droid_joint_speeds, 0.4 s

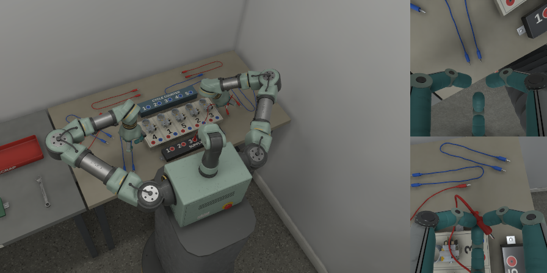R joints 109 44 -121 113 -152 131 51, 471 -384 149, 6 -65 -76, -83 39 -40, 9, tips 0 -12 131, 13 8 132, -11 4 131. L joints 105 43 -94 127 -112 108 -40, 384 168 187, 0 0 -100, 0 -100 0, 23, tips 0 20 132, 17 -10 132, -17 -10 132. Torso joints 378. Base. Camera -482 404 1540, 47 -34 -81, -44 -89 11

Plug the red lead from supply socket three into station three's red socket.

[-0.28, -0.64, -0.35, -0.27, 0.01, -0.03, 1.39, 1.00, 0.000, 0.000, 0.000, 0.000, 0.000, 0.000, 0.000, 0.000, 0.000, 0.00, 0.00, 0.00, 0.00, 0.00, 0.00, 0.00, 0.84, 0.000, 0.000, 0.000, 0.000, 0.000, 0.000, 0.000, 0.000, 0.000, -0.002, 0.000, 0.000, 0.000]
